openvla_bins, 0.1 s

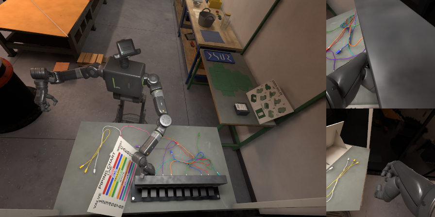R -712 -3 967, 20 64 74, -29 76 -58, 14, tips 18 26 106, 17 68 108, 6 44 74, -10 40 66, -22 40 59. L -117 494 1065, -34 79 52, -92 -16 -36, 1, tips 21 -34 106, 18 -57 108, 7 -45 63, -10 -44 55, -22 -42 50. Base. Camera 2057, 15 -56 -81

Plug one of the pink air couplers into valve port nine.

128 128 128 128 128 128 39 128 128 128 128 128 128 128 128 128 128 128 128 128 128 128 128 124 131 128 128 128 0 128 128 128 128 128 128 128 128 128 128 128 128 128 128 128 128 128 128
